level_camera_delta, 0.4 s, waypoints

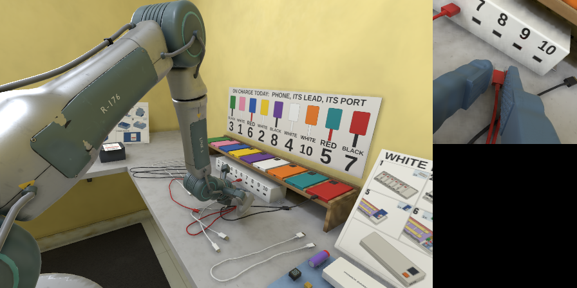R 123 396 694, 63 47 61, 74 -12 -66, 16. Base. Camera 426, 1 28 96, 100 -4 0

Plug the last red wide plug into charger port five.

R497510502500500500500 B501499500
